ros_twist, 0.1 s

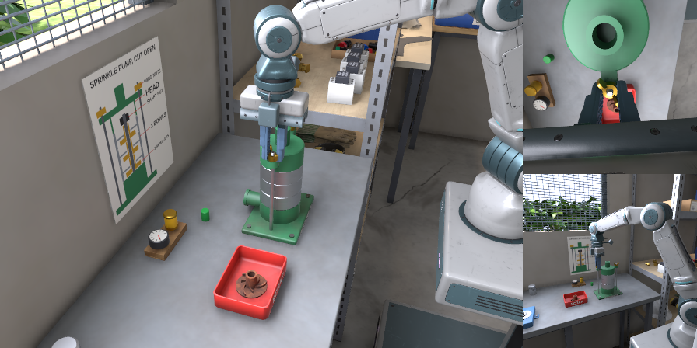R 521 248 200, 0 0 -100, -100 -6 0, 17. Base. Camera 303 912 629, 28 -78 -56, -94 -34 1

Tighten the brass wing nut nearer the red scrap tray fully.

twist: {linear: {x: 0.002, y: -0.005, z: 0.060}, angular: {x: 0.00, y: 0.00, z: 0.00}}
gripper: {position: 0.030}
cmd_vel: {linear: {x: 0.000, y: 0.000}, angular: {z: 0.00}}
